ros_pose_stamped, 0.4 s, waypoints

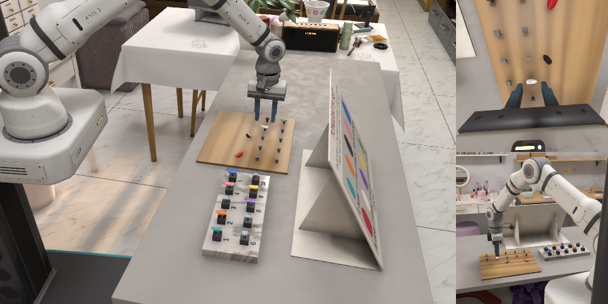R 632 274 57, 0 0 -100, -99 13 0, 38. Base. Camera 606 -848 699, -6 82 -57, 100 9 1
pose: {position: {x: 0.6322, y: 0.2736, z: 0.0566}, orientation: {x: -0.661, y: 0.751, z: 0.000, w: 0.002}}
gripper: {position: 0.0382}
base: {forward: 0.0000, left: 0.0000, turn_left: 0.000}

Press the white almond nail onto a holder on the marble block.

pose: {position: {x: 0.6325, y: 0.2738, z: 0.0332}, orientation: {x: -0.664, y: 0.748, z: 0.000, w: 0.002}}
base: {forward: -0.0001, left: 0.0000, turn_left: 0.000}
